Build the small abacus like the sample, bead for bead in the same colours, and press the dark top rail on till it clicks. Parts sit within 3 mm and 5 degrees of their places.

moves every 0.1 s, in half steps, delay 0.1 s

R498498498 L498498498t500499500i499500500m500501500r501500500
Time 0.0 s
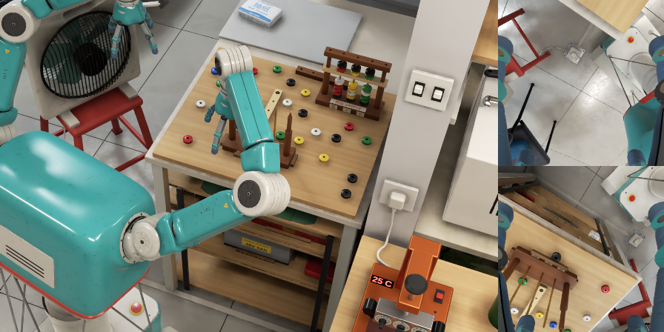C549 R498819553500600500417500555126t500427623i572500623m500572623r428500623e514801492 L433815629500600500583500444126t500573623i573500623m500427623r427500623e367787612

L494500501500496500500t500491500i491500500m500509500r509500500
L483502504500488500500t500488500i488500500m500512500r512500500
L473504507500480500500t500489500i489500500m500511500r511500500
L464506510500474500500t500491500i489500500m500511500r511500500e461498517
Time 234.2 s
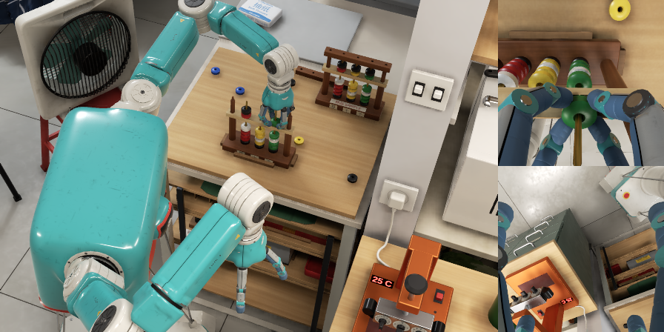C549 R505786435501600500505500600126t500427623i572500623m500572623r428500623e458768392 L528859601500600500591500542022t500516623i518500623m500481623r483500623e474806650

Lt500498499i497500499m501503499r502500499
Lt500501500i501500500m500499500r499500500
Lt500502500i502500500m500498500r498500500
Lt500503500i503500500m500497500r497500500
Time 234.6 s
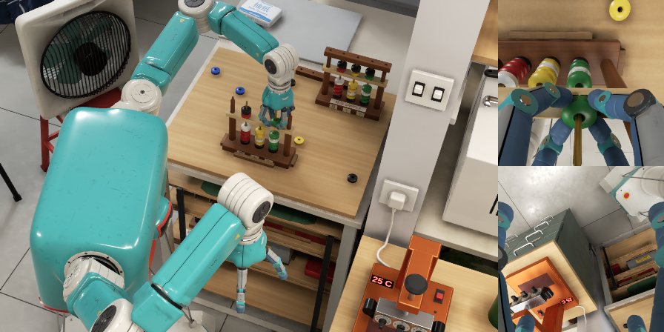C549 R504786435501600500505500600126t500427623i572500623m500572623r428500623e458768392 L528859601500600500591500542024t500517623i519500623m500480623r482500623e474806650

Lt500504500i504500500m500496500r496500500
Lt500512500i511500500m500489500r489500500
Lt500518500i517500500m500483500r483500500
Li514500500m500487500
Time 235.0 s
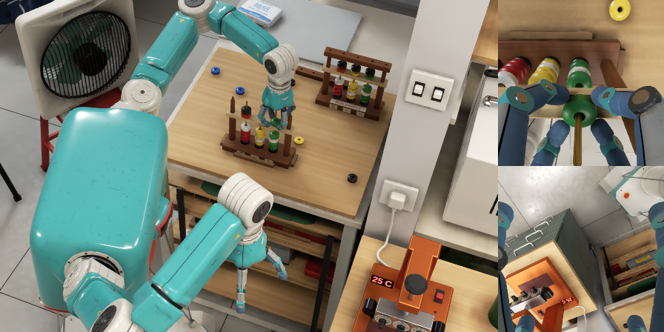C549 R504786435501600500505500600126t500427623i572500623m500572623r428500623e458768392 L528859601500600500591500542034t500522623i523500623m500476623r477500623e474806650

hold
hold
hold
hold
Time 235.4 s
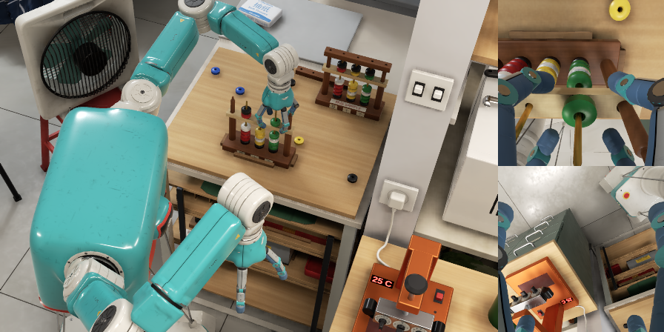C549 R504786435501600500505500600126t500427623i572500623m500572623r428500623e458768392 L528859601500600500591500542061t500537623i537500623m500463623r463500623e474806650

hold
L498496498
L498486498
L500472500
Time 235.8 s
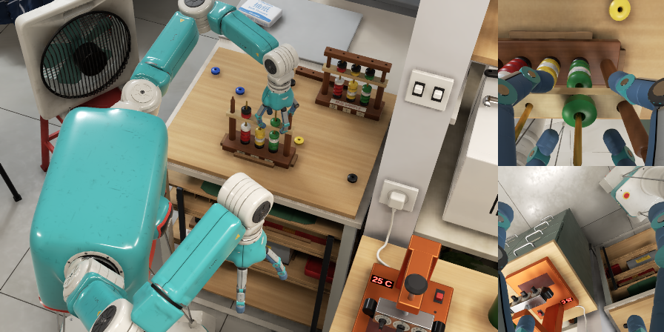C549 R504786435501600500505500600126t500427623i572500623m500572623r428500623e458768392 L528859601500600500591500542062t500538623i537500623m500463623r463500623e474806650

L500452500
L500436500
L506422497500494500500
L517418494500486500500
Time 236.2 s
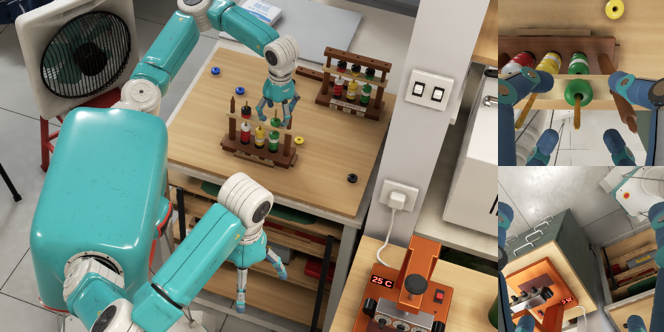C549 R504786435501600500505500600126t500427623i572500623m500572623r428500623e458768392 L528850601500600500591500542062t500538623i537500623m500463623r463500623e474804650

L530436488500476500500
L540460483500468500500e542488471
L547472482502464500500e545488467
L547476482502464500500
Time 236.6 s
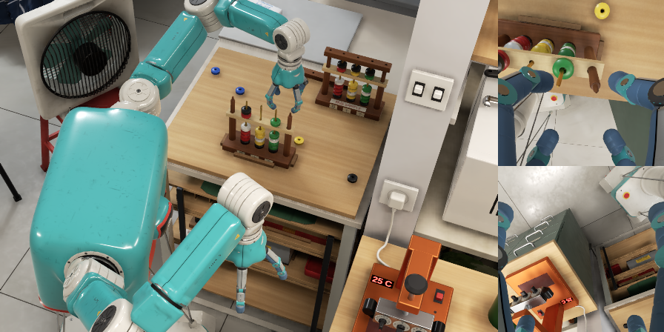C549 R504786435501600500505500600126t500427623i572500623m500572623r428500623e458768392 L534837598500600499583500556062t500538623i537500623m500463623r463500623e481801645

L547486480500464500500
L547494482500464498500
L547498482500464498500
L547498482500464500500
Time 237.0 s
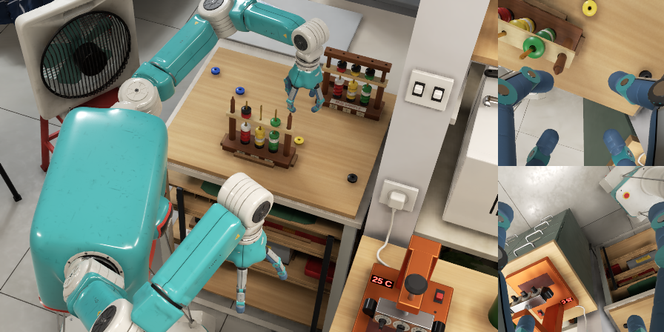C549 R505786435501600500505500600126t500427623i572500623m500572623r428500623e458768392 L545834594500600500564500577062t500538623i537500623m500463623r463500623e490800638

L547506482500464500500
L547518482500464498500
L545532482500464498500
L545542482500464500500
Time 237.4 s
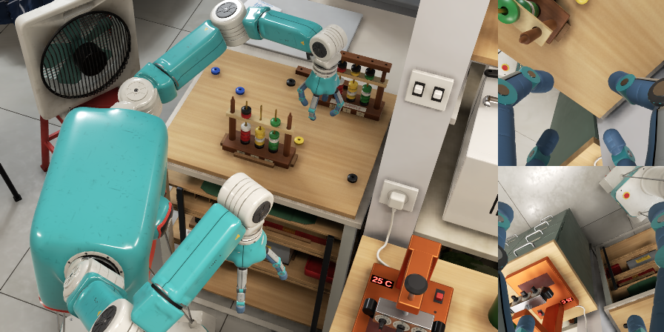C549 R505786435501600500505500600126t500427623i572500623m500572623r428500623e458768392 L555836590500600500541500591062t500538623i537500623m500463623r463500623e498801631

L547556482500464500500
L547568482500464498500
L547574482500466498500
L545576482500466500500
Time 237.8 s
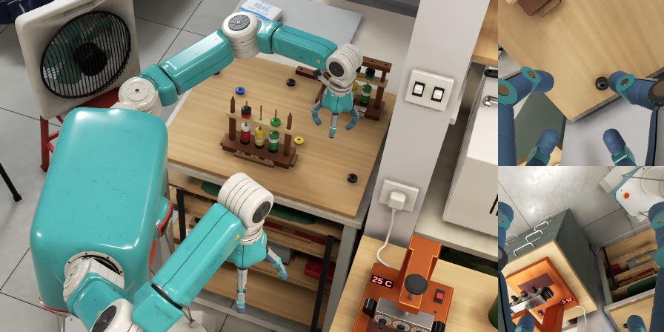C549 R505786435501600500505500600126t500427623i572500623m500572623r428500623e458768392 L566848586500600500515500599062t500538623i537500623m500463623r463500623e504806624

L545576482500464500500
L544574484500464498500
L540564485500468498500
L534554486500474500500
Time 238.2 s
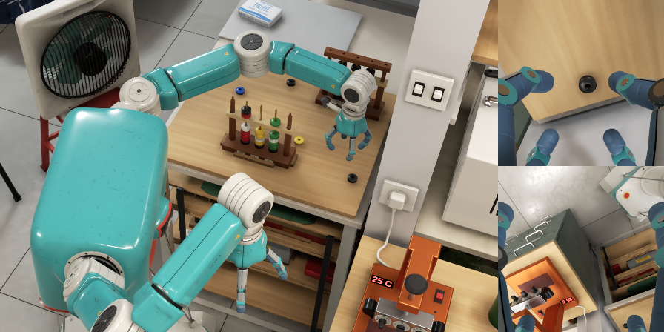C549 R505786435501600500505500600126t500427623i572500623m500572623r428500623e458768392 L576866582500600500488500599062t500538623i537500623m500463623r463500623e511815615

L526540489500480498500
L517526492500486498500
L508512497
L502502498500498500500
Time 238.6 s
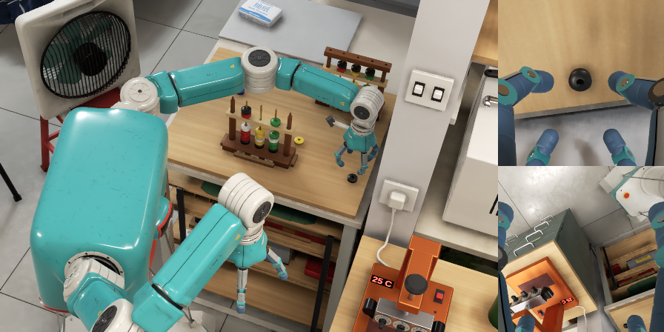C549 R505786435501600500505500600126t500427623i572500623m500572623r428500623e458768392 L582876579500600500473500596062t500538623i537500623m500463623r463500623e515820607

hold
hold
L496514499t500497500i497500500m500503500r504500500
L496532499t500495500i495500500m500505500r505500500
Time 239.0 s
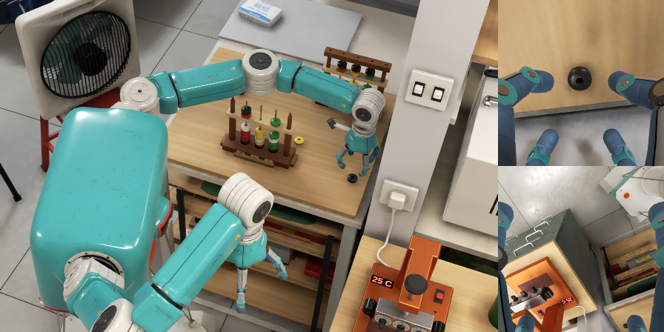C549 R505786435501600500505500600126t500427623i572500623m500572623r428500623e458768392 L583876579500600500472500596062t500538623i537500623m500463623r463500623e515821607

L496544499t500495500r506500500
L498546500500500498500t500495500i495500500m500505500r506500500
L498542500t500495500i495500500m500505500r506500500
L498534500t500495500i495500500m500505500r506500500
